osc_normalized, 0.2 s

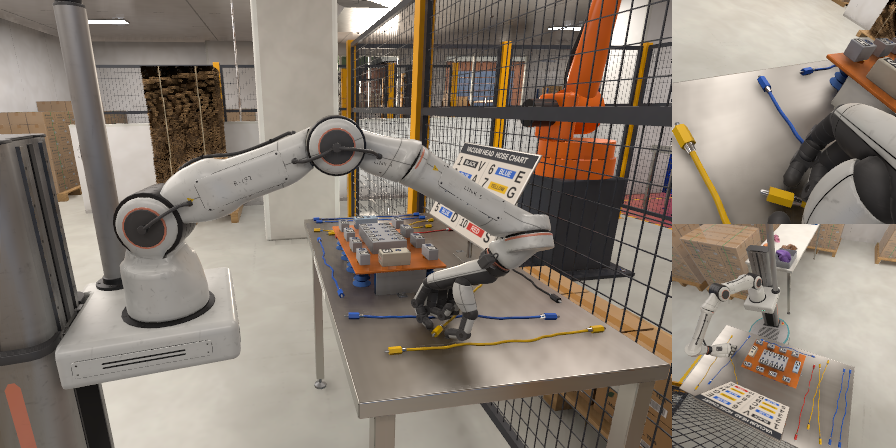R 614 -91 878, -21 -10 -97, -40 92 -1, 16, tips 24 40 154, 24 93 156, 9 62 105, -14 57 93, -30 56 85. Base. Camera 170 -780 1368, 28 92 -28, 96 -29 -1

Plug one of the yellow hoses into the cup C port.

[0.000, 0.000, 0.000, 0.000, 0.000, 0.000, 0.84, 0.001, 0.033, -0.001, 0.001, -0.028, -0.005, 0.000, 0.000, 0.000, 0.000, 0.000, 0.000, 0.000, 0.000, 0.000, 0.000, 0.000, 0.000]
